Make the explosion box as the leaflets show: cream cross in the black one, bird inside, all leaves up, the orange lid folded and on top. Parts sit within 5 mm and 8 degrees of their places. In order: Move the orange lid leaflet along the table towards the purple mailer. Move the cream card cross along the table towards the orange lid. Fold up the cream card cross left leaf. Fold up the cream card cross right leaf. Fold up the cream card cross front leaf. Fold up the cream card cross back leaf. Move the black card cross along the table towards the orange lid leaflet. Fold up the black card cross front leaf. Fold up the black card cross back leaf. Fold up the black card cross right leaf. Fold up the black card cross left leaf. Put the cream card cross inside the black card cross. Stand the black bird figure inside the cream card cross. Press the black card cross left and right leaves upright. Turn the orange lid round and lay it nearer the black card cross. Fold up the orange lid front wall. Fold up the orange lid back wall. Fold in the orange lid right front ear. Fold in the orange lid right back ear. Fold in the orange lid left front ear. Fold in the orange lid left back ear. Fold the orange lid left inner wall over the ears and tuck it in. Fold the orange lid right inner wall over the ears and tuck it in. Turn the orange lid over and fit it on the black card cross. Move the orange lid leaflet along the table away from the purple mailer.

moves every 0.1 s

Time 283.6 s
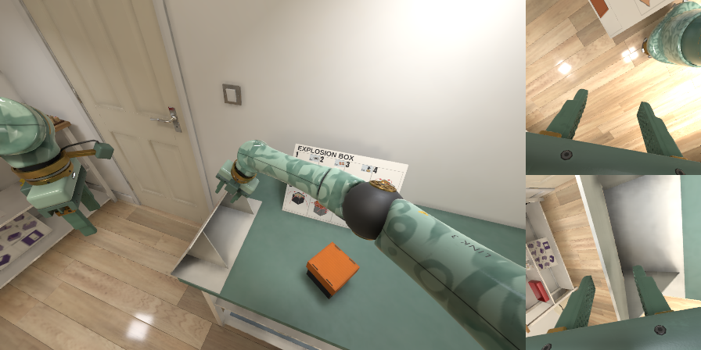C541 R465626361453587517582550471031e540568300 L405592314500600500544500410061e371511256

R500500499500500500460
R500499499500500500477
hold
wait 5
R501498500
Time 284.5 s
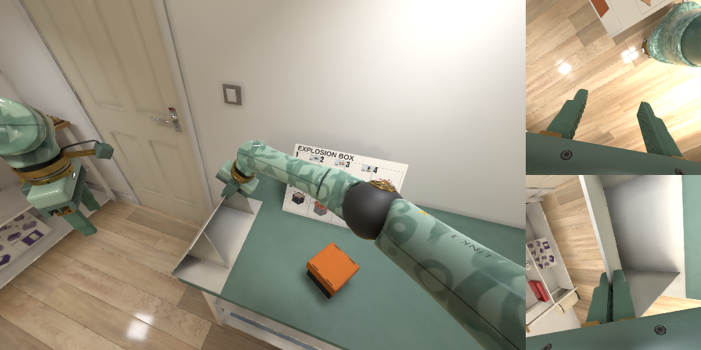C541 R465626361453587517582550471003e540568300 L405592314500600500544500410061e371511256

R501490500
R500478500
R499466499
R500458499
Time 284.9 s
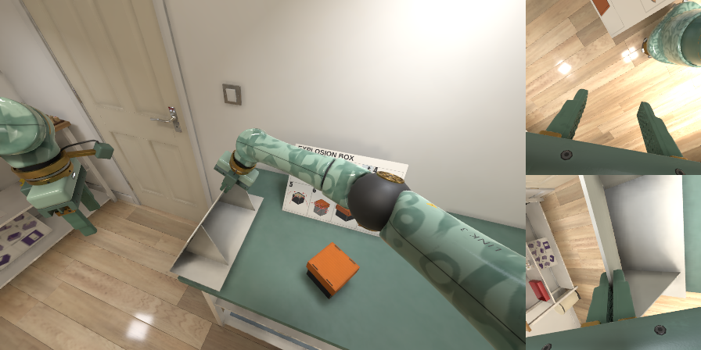C541 R465617360454587516582549470003e542564301 L405592314500600500544500410061e371511256

R500455499
R500457500
R499463500e505480505
R499471500e505484503
